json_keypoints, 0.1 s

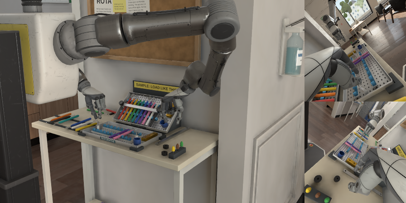R 472 -270 117, 0 0 -100, -1 100 0, 22, tips 14 25 134, 17 78 135, 7 47 80, -11 44 71. L 437 120 78, 1 -25 -97, -2 97 -25, 4, tips 16 -34 135, 18 -62 136, 7 -48 68, -11 -46 60. Camera -645 -1021 545, 77 59 -25, 60 -80 -1
{"right": {"points": [472.5, -269.7, 236.5, 472.2, -290.5, 116.5, 471.9, -248.8, 116.5], "thumb": [14.3, 24.5, 133.6], "index": [16.6, 77.7, 135.3], "middle": [6.7, 47.1, 79.8], "ring": [-10.8, 43.7, 70.9]}, "left": {"points": [435.9, 150.0, 194.6, 436.4, 131.9, 75.3, 436.8, 108.3, 81.4], "thumb": [15.9, -34.4, 134.6], "index": [18.2, -61.6, 136.0], "middle": [7.3, -48.3, 68.1], "ring": [-10.9, -46.4, 60.4]}}

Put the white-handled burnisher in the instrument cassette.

{"right": {"points": [472.5, -269.7, 236.5, 472.3, -290.5, 116.5, 471.9, -249.1, 116.5], "thumb": [14.8, 24.3, 133.7], "index": [16.5, 76.8, 135.3], "middle": [6.7, 47.5, 79.2], "ring": [-11.3, 43.5, 70.3]}, "left": {"points": [435.5, 202.0, 195.1, 435.3, 196.6, 74.6, 435.2, 172.6, 78.1], "thumb": [16.1, -34.4, 134.7], "index": [18.3, -60.8, 135.6], "middle": [7.2, -47.9, 68.8], "ring": [-10.9, -46.5, 60.4]}}
